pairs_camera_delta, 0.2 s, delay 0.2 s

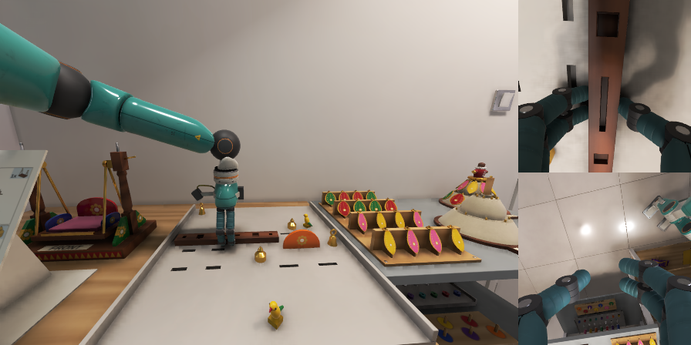R 466 0 -211, 0 98 22, -100 -2 9, 29, tips 0 -24 145, 12 23 146, -12 23 147. L -80 165 454, 0 98 20, -5 -20 98, 24, tips 0 20 144, 12 -21 146, -12 -21 146. Base. Head 46 11. Camera 285, 0 -98 -20

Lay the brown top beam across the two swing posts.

R: position x=+0 y=+0 z=+0 grip=+1 thumb thumb_x=+0 thumb_y=+0 thumb_z=+0 index index_x=+0 index_y=+0 index_z=+0 middle middle_x=+0 middle_y=+0 middle_z=+0 | L: position x=-1 y=-20 z=-4 rotation rx=+0.1 ry=+0.0 rz=+0.0 grip=-14 thumb thumb_x=+0 thumb_y=-23 thumb_z=-10 index index_x=+0 index_y=+20 index_z=-7 middle middle_x=+0 middle_y=+19 middle_z=-7 | base forward=+0 left=+0 turn_left=+0.0 | head pan=-0.2 tilt=+0.0
